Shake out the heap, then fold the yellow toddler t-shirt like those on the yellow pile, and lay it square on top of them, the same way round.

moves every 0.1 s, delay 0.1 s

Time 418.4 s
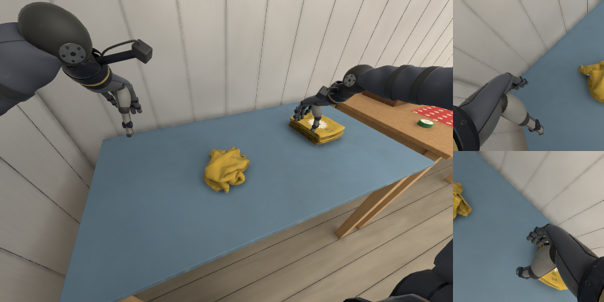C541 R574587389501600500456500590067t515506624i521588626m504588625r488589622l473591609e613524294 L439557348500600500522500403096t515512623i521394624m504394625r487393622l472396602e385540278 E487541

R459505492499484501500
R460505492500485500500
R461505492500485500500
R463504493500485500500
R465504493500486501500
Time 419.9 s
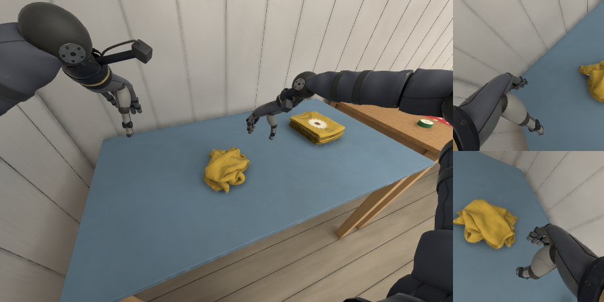C541 R533592382500600500415500553067t515506624i521588626m504588625r488589622l473590609e600527308 L439557348500600500522500403096t515512623i521394624m504394625r487393622l472396602e385540278 E487541

R497506503500506500500i500489500m500488500r500488500l500488500
R495508503500508500500t500511500i500489500m500488500r500488500l500490500
R493510503500510500500t500503500i500498500m500499500r500495500l500496500
R491514502500511500500t501517497i500491499m500496499r500496500l500497500
R491516502501511500500t500503500i500497500m500498500
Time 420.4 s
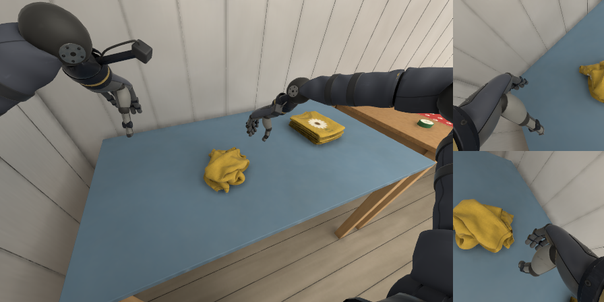C541 R531596383500600500423500564041t515519625i521575626m504575625r488574622l473576609e597525309 L439557348500600500522500403096t515512623i521394624m504394625r487393622l472396602e385540278 E487541

R489518501501511500500t501512498i500491499m500494499
R488519501500511500500t499495501i500501500m500499500
R488519500500511500500
R489519499500511500500e474488507
R489518499500509500500e481497507
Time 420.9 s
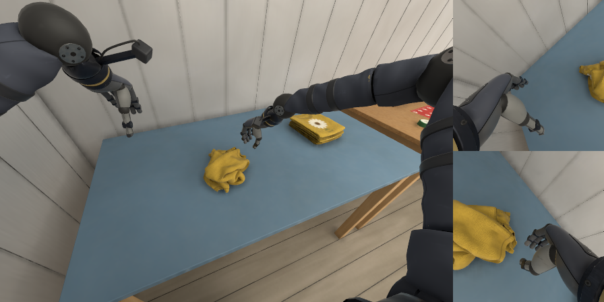C541 R525607384500600500438500579033t515524624i521571625m504572625r488572622l473575609e586519313 L439557348500600500522500403096t515512623i521394624m504394625r487393622l472396602e385540278 E487541

R490517499500507500500e490506507
R495510499e497507505
R498503500500502500500e499501501
hold
hold
